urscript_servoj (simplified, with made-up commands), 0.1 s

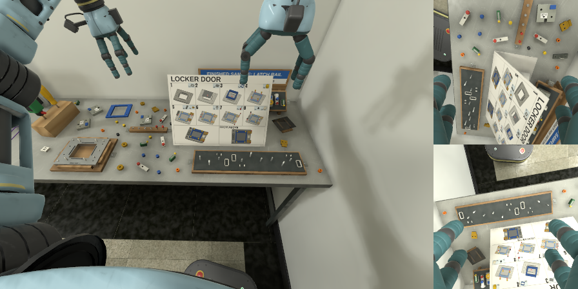R joints 132 3 -110 58 136 -101 -43, 477 -3 431, -4 -1 -100, -8 100 0, 89, tips 19 -52 131, 19 53 131, -19 53 131, -19 -53 131. L joints 112 45 -92 42 -80 106 23, 570 423 370, 7 -16 -98, 92 39 0, 112, tips 19 66 131, 19 -66 131, -19 -66 131, -19 66 131. Torso joints 769. Base. Camera 128 22 613, 61 16 -77, 25 -97 0
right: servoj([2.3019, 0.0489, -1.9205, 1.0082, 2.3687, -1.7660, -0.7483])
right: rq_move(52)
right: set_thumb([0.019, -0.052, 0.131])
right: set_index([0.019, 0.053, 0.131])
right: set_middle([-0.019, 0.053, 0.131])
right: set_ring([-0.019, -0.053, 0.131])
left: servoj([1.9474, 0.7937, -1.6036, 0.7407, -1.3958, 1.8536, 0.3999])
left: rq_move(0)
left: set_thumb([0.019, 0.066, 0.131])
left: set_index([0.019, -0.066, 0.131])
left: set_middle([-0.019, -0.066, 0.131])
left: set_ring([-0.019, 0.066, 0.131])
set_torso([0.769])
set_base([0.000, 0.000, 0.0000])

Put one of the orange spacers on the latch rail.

right: servoj([2.2310, 0.1306, -1.9463, 0.9577, 2.3268, -1.8749, -1.0521])
right: rq_move(102)
right: set_thumb([0.019, -0.039, 0.131])
right: set_index([0.019, 0.041, 0.131])
right: set_middle([-0.019, 0.041, 0.131])
right: set_ring([-0.019, -0.041, 0.131])
left: servoj([1.9462, 0.7951, -1.6037, 0.7416, -1.3958, 1.8527, 0.3991])
